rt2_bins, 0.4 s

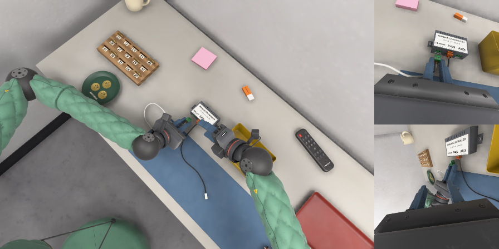R 750 -100 158, 12 86 -50, -7 -49 -87, 50. L 763 -7 25, 81 -12 -57, -14 -99 1, 14. Camera 507 -217 1012, 24 19 -95, 60 -80 -1

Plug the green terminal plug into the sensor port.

0 128 128 128 128 128 128 140 137 126 124 129 128 128 255
